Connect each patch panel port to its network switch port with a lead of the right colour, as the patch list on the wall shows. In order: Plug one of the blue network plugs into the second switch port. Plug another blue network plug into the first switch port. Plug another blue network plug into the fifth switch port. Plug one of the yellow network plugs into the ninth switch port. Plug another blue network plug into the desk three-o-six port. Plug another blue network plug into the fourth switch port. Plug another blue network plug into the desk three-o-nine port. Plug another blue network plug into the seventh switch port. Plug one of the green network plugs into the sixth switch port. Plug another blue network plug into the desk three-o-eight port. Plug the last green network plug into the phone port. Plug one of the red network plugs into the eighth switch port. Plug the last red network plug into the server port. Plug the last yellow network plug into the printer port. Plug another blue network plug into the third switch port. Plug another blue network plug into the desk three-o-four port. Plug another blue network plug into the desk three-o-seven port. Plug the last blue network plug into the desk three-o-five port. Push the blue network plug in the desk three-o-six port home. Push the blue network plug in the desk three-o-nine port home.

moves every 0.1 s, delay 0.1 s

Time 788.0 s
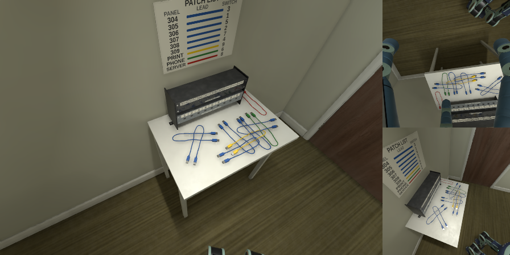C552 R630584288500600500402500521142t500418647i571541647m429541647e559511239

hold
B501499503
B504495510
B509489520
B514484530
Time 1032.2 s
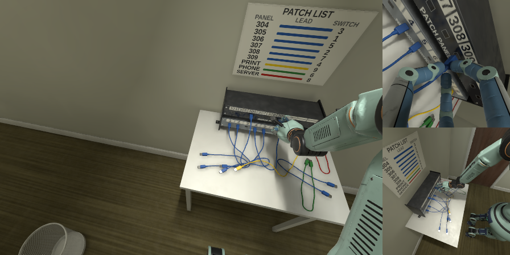C552 R597650367517561578590458513010t500489647i513508646m490506647e569535280

Rm503498499
Rt500502500m504498498
Rt500503500m505497497
Rm505497497
Rt500504499m505496497
Rt500504498
Rt500504497
Rm504495497
R501500503t500503496
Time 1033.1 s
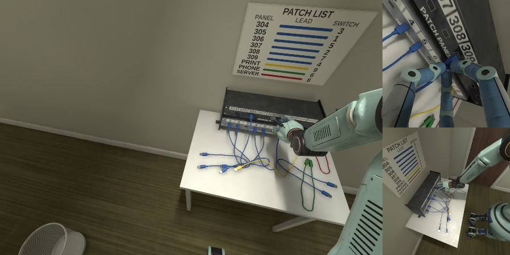C552 R597650367517561578590458513007t500490647i513508646m492505646e569535280

R501500505
R502499508
R503499511
R503500512
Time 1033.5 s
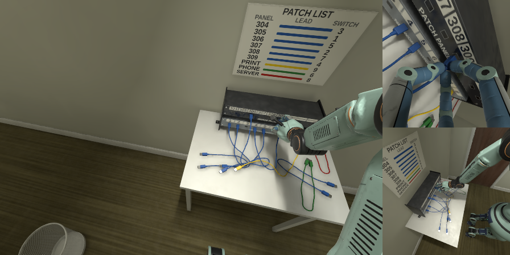C552 R597650369517561578590459513008t500489645i513508646m491503646e569536281

R503501512t500501503m502504501
R503501513t500504503m504507502
R503501513t500508501m506510502
R504501514t500507501m508511501
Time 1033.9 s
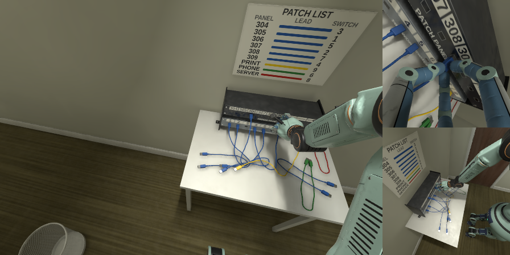C552 R598649370517562577590459514008t500491647i513508646m489504647e570536282

R504502514t500504501m509510500
Rt500500501m509504497
hold
R504502510t500492498i498499500m497495497
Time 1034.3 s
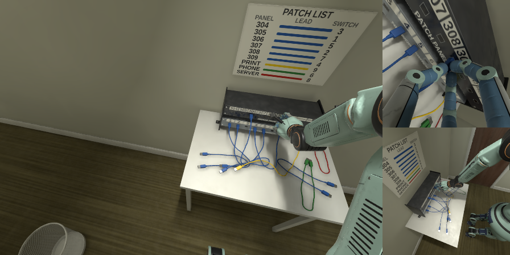C552 R598649371516561577590459514008t500494648i513508646m497514647e570536282

R503501506t500482499i504503500m484497500
R502500500t500481498m483499500
R499497491t500483499m484500501
R497492483500501500500t500496500m493500501
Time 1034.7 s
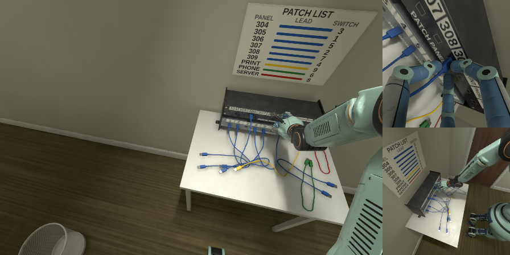C552 R598649369517561578590459513024t500477646i516510646m485510646e569535280

R498486475500505500500t500503501m498500501
R501485470500511500500t500506501m501500500
R507496471499519501500m502500500
R513511474498527502500
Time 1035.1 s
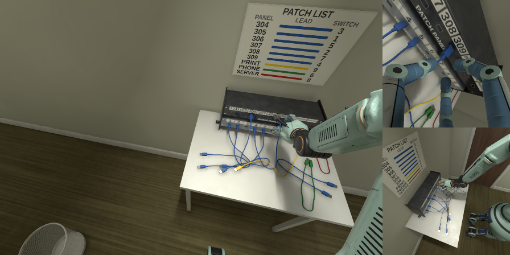C552 R598643359525561575591459502027t500478646i517511646m481511647e565528274

R516519476498531502500
R516521476498531501500
R517521475498532501500
R517521475498532501500
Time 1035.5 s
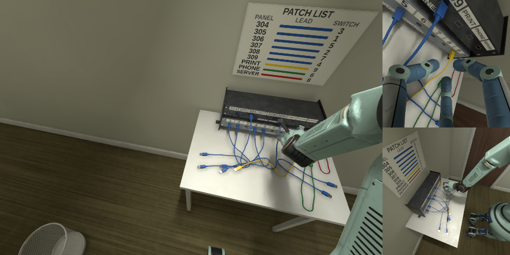C552 R606651348553563557585461464025t500479646i517511646m482511647e562532279

R517521475498532502500
R517520475499532502500
R517520475499532502500
R518521475499532502500
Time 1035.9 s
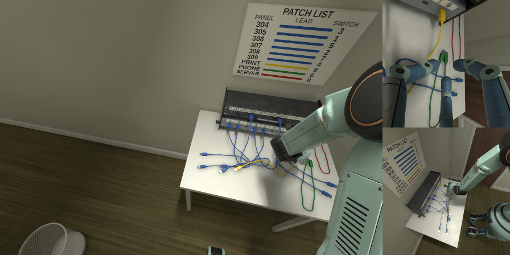C552 R614659336571566526561462431025t500479646i517511646m482510647e562539287

R518521476500532502500
R519521476500532502500
R518520476500531502500
R518520476500531502500
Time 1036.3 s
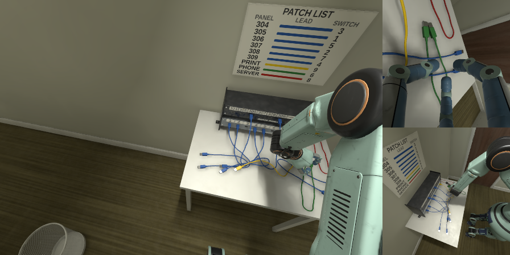C552 R622668324573568492524464410025t500479646i517511646m482510647e566548293

R519520476500531502500
R518519478501529502500
R514516482501523501500
R510511487501516501500
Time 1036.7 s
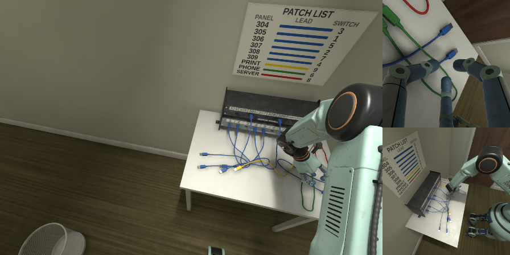C552 R629677313560570463484465408025t500479646i517511646m482510647e575558296

R505505493500508501500
hold
hold
hold
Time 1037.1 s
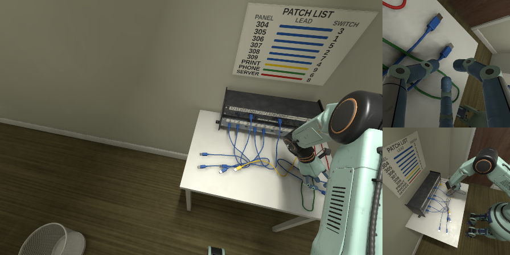C552 R631679311556571456475464410025t500479646i517511646m482510647e577560297

R506503496500498500500
R513507491500497500500
R517511488500496500500
R517512488500496500500
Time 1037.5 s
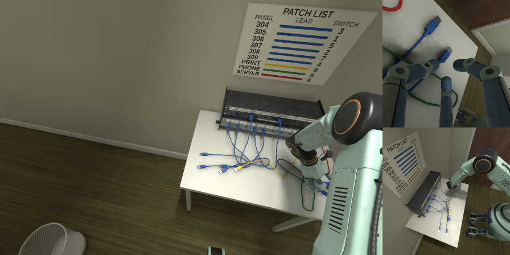C552 R635681308557571458478464409025t500479646i517511646m482510647e580561296

R513512491
R508511495
R506510496500499499500
R505508497
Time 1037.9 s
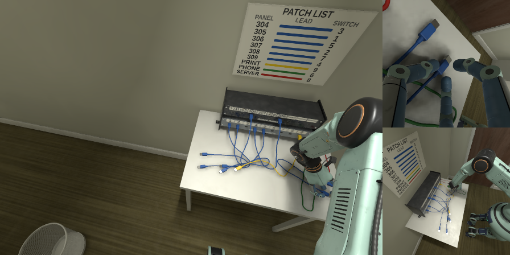C552 R640686305558571460480464409025t500479646i517511646m482510647e583564296

R502505498
hold
Rt500499501
R500501500
Rt500503501i496497500m504497500
R500503500
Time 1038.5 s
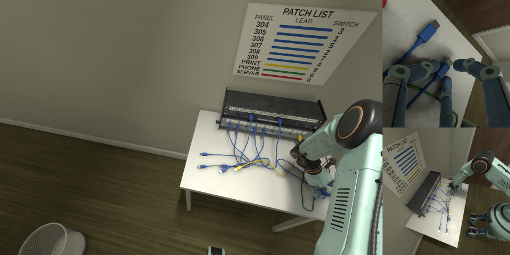C552 R641687304559570460480465409024t500481646i517511646m482511647e584565296

R500504500t500504500m504497500
Rt500504501i496497500m504497500
R500503499t500501500i497498499m503497499
Rt500503498i494497496m506495496
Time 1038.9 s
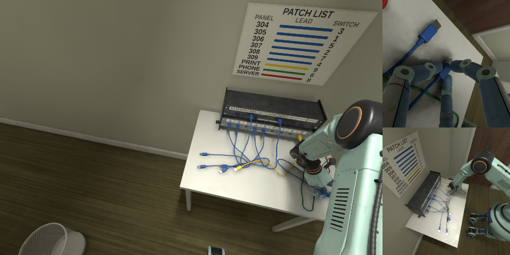C552 R641688304559570460480465408014t500486646i513507647m487509647e584565296

Rt500505496i491495494m510492493
hold
Rt500506498m509491495
Ri497498499m508491495
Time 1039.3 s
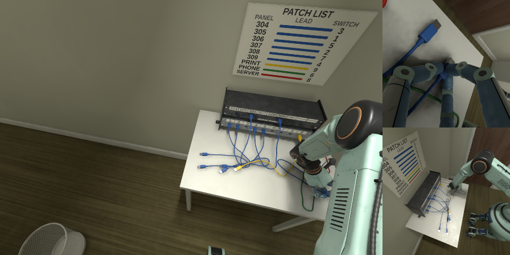C552 R641688304559570460480465409008t500487645i506504642m489509646e584566296

hold
R499501500t500507497i496498498m510489493
R498495501t500512494i490494494m516485488
R496488502500498501500t500514493i488493492m518484486
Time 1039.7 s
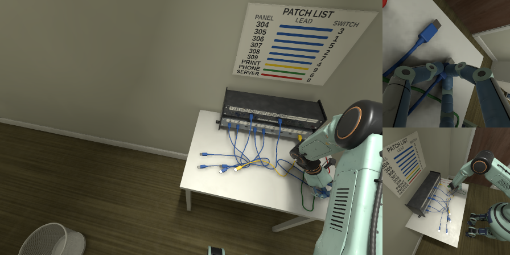C552 R640688304559570460480465409007t500487645i505503642m488509646e584565296

R494483506500489500500t500513494i492495495m516485488
R491482510500479500500t500510495i497499498m513487491
R489482513500472500500i498499499
R489483514500470500500
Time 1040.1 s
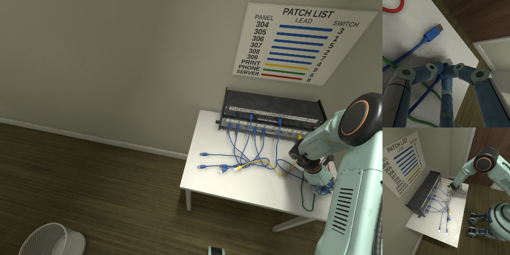C552 R638681308566571474501465406005t500487646i503502641m488508646e579555293

R488484514500469500500m513486491
R488483515500469500500t500512494i495498497m515485489
R487483516500469500500t500514493i493497496m516484487
R487484516500469500500t500515492i492496495m518482486
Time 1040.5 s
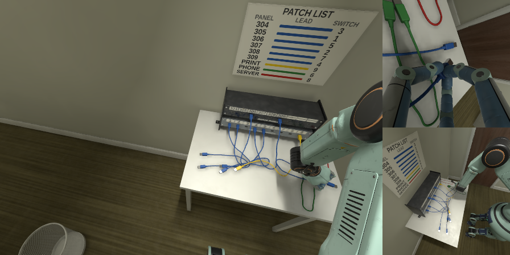C552 R633674315571571506542465417005t500487646i503502641m488508646e575545288

R486484517500468500500
R486484518500469500500m518482485
R486484519500469500500
R486485520500468500500
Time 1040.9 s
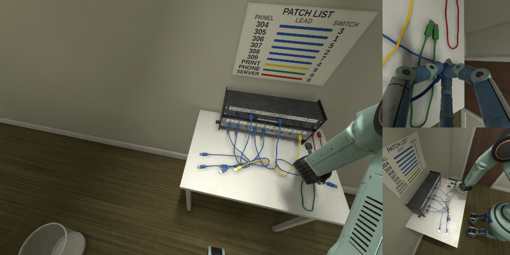C552 R626667324561571536575464445005t500487646i503502641m488508646e575537280

R486487523501468500500
R487490526501469500500
R486495530500470500500t499516491i494497496m518481485
R486500533500472501500
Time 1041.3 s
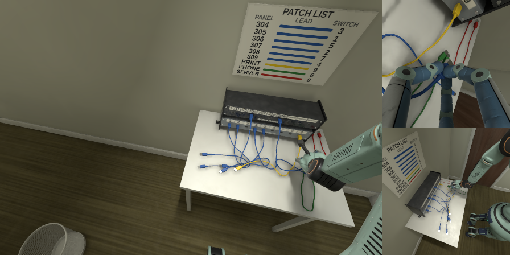C552 R619662335538571560592464484005t500487646i503502641m488507646e578535276

R487505535500476501500
R488509534501482500500
R488512532501488500500
R487514530501494500500t499516491i495497497
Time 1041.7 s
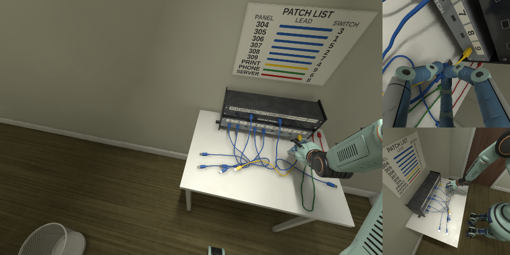C552 R612665349518571568593464513005t500487646i503502641m488507646e580540281

R487516529505498499500
R487516529508500499500
R493511525506500499500t499516491i496498498m518480485
R500504520503500499500t500516492i490494493m521488486
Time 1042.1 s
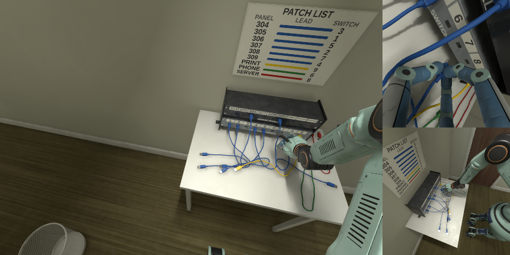C552 R607671361516566573592463513005t500487646i503502641m488507646e579549289

R502500512t500514493i492495494m519489488
Rt500511495i496497497m515491491
hold
Rt500510495i496497498m513490492
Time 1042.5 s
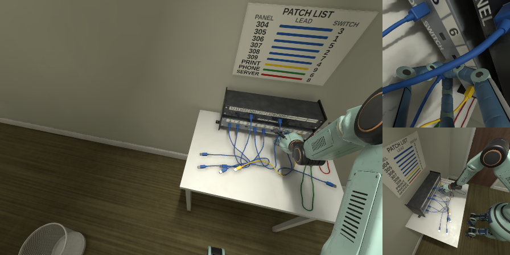C552 R607671366517565574591462513005t500487646i503502641m489509646e579551290

R500500500501500500500
R501499502505502499500i496498498
R502499505509504499500t500509496i497498498m512490493
R501499504507503499500
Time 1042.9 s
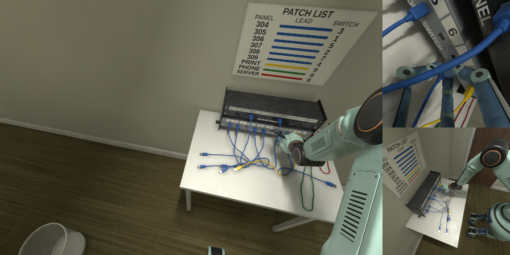C552 R608671366519561577591460509005t500487646i503502642m489509646e580552291

hold
Ri498498499m511491493
Rt500508496i498499499m510491494
Rt500507497i499499500
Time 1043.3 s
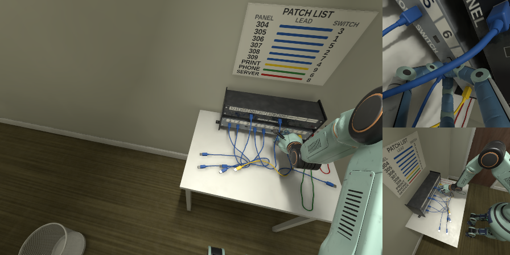C552 R608671367520557579591460506005t500487646i503502642m489509646e580553291

R501501500m509492495
R501502501i499500500
R502502503i499500500m508492495
R502501505t500506497i500501500
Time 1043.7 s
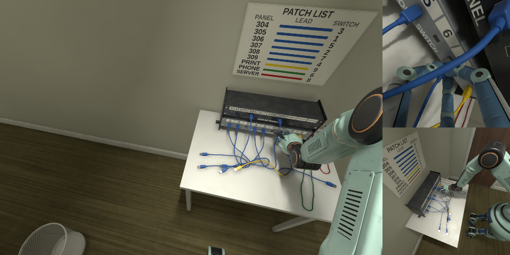C552 R608671367520557579591459506006t500487646i504502642m490510647e580554292

R501500504m507493496
hold
Rt500507497i499499500m508492495
Rt500508497i497498499m510491494
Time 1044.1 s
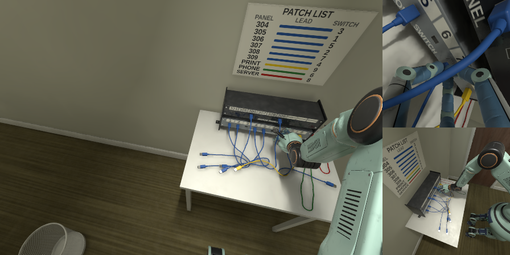C552 R609671368520558579591460506006t500487646i504503643m489510647e580554292

Rt500509496i497498498m511490493
R500500503
R501500505t500508497i498499499m510491494
R501500506t500507497m509491495
R502500507i499499500
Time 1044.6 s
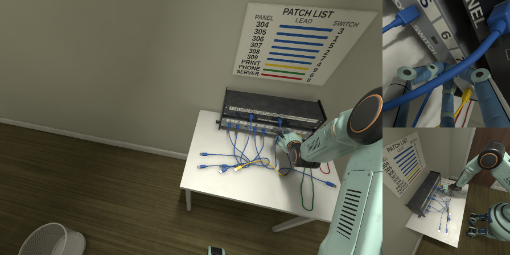C552 R609671369520558579591460506005t500487646i504503642m489510647e580554292

Rm508492495
Rt500506497i501500500
Rt500505498i501500501m507493496
Ri502501501
hold
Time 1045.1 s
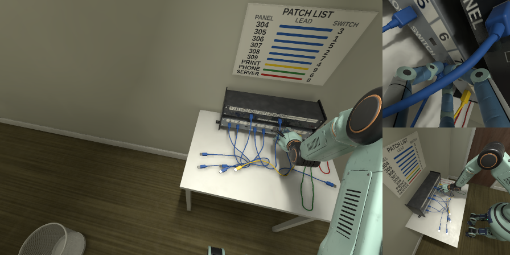C552 R609671370520558579591460506006t500486646i505503643m489509647e580554292

R500500502t500503498i503502501m504495497
R500500500t500498500i508505503m499498499
R500500499t500495500i511506503m495500499
R499500498t500494501i510506503m494501500
R498500493t500495500i507504501m495501500
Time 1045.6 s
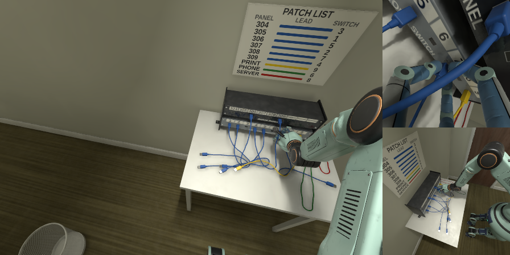C552 R609671369520557579591460506019t500482647i514508646m485509646e580554292

R497500489t500498500
R498502488m499500500
R498505490
R499504493
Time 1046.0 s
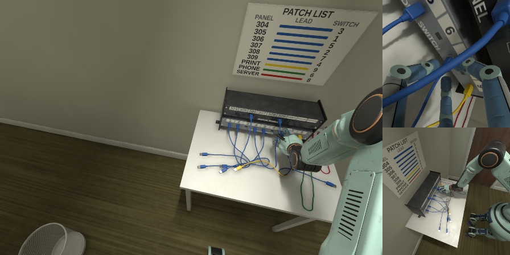C552 R608672365520557579591460506025t500480647i517510646m482510647e580553291

R499502497
hold
hold
R501499501
R502498501
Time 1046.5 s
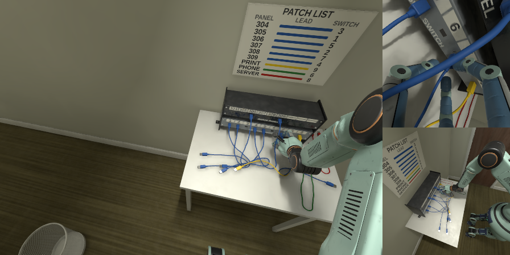C552 R608673364520557579591460506025t500480647i517510646m482510647e580554291

hold
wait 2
Rt500510500i496498500m508496500
hold
Rm508496500
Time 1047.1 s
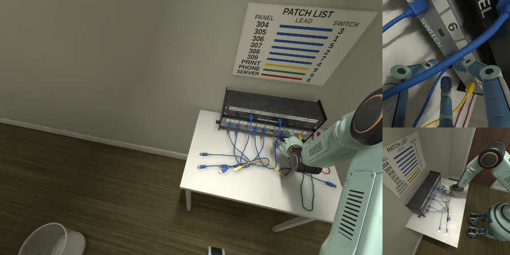C552 R608672364520557579591459506019t500484647i516509646m485508647e580553291

hold
Ri499499500
hold
Rm503498499
Rm505497498
Rm506496498
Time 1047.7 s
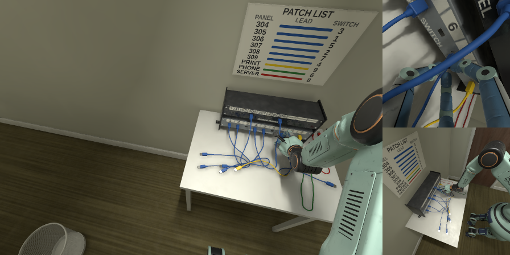C552 R608672364520557579591459506009t500489647i513508646m490506647e580553291

Rt500502499m507496497
Rt500503499
Rt500504498m507497496
Rt500505498
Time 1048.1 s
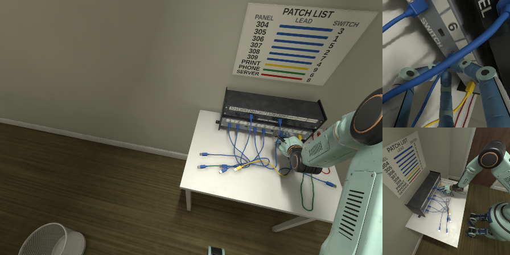C552 R608672364520557579591459506008t500489647i513508646m491505647e580553291

R501500502t500505498m507498495
R501500505t500506498m506498495
R501500508
R501500511
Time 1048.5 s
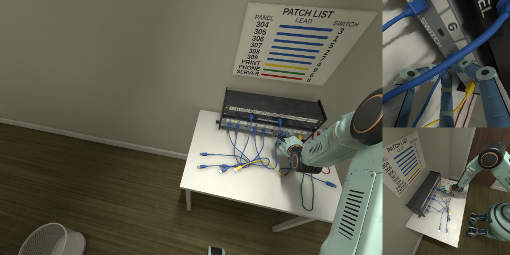C552 R608672365520558579591460506007t500491646i513508646m491507646e580554292

R502500513
R502500512t500498500m499497502
R502500512t500497500m500493501
R503501510t500497500m502491500
